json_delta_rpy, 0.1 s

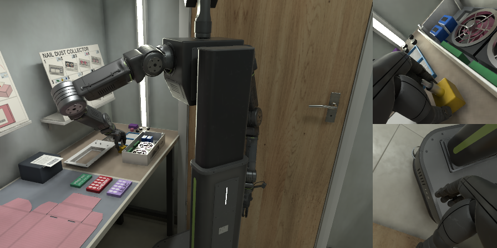R 0 -291 474, 29 -49 -82, -41 71 -57, 81, tips 13 -10 103, 18 89 104, 3 90 105, -11 90 102, -24 88 86. L 357 261 793, 5 -7 -100, -61 79 -9, 19, tips 13 -17 104, 12 -60 105, 5 -37 53, -8 -34 48, -18 -35 43. Base. Camera -882 588 1400, 81 -46 -36, -48 -88 2

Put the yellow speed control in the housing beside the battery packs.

{"left": {"position": {"x": -0.3, "y": -5.4, "z": 17.4}, "rotation": {"roll": -1.0, "pitch": 0.3, "yaw": 1.0}, "grip": 0.04}}
